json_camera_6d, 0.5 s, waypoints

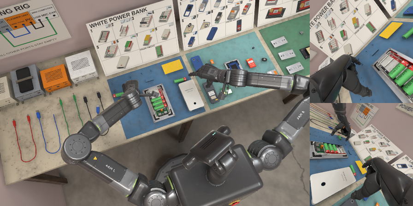R 213 -110 1286, -21 20 96, -84 -54 -7, 60, tips 15 -4 125, 15 98 126, 6 44 74, -10 40 66, -21 39 60. L -94 -46 1314, 1 34 94, 15 93 -34, 60, tips 15 4 125, 15 -98 125, 6 -43 74, -10 -40 66, -21 -39 59. Base. Camera 1279, -1 -33 -94
{"right": {"position": [0.213, -0.110, 1.286], "rotation": [-0.500, 0.818, -0.285, -0.839, -0.539, -0.075], "gripper": 0.060, "thumb": [0.015, -0.004, 0.125], "index": [0.015, 0.098, 0.126], "middle": [0.006, 0.044, 0.074], "ring": [-0.010, 0.040, 0.066], "little": [-0.021, 0.039, 0.060]}, "left": {"position": [-0.094, -0.046, 1.314], "rotation": [0.989, -0.143, 0.041, 0.148, 0.928, -0.342], "gripper": 0.060, "thumb": [0.015, 0.004, 0.125], "index": [0.015, -0.098, 0.125], "middle": [0.006, -0.043, 0.074], "ring": [-0.010, -0.040, 0.066], "little": [-0.021, -0.039, 0.059]}, "base": [0.000, 0.000, 0.000]}

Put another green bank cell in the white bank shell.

{"right": {"position": [0.213, -0.110, 1.286], "rotation": [-0.500, 0.818, -0.283, -0.839, -0.539, -0.075], "gripper": 0.060, "thumb": [0.014, -0.005, 0.124], "index": [0.015, 0.098, 0.125], "middle": [0.006, 0.044, 0.074], "ring": [-0.010, 0.040, 0.066], "little": [-0.021, 0.039, 0.060]}, "left": {"position": [-0.132, -0.052, 1.316], "rotation": [0.885, 0.437, -0.160, -0.465, 0.833, -0.299], "gripper": 0.060, "thumb": [0.016, 0.004, 0.125], "index": [0.015, -0.098, 0.125], "middle": [0.006, -0.043, 0.074], "ring": [-0.010, -0.040, 0.066], "little": [-0.021, -0.039, 0.059]}, "base": [0.000, 0.000, 0.000]}
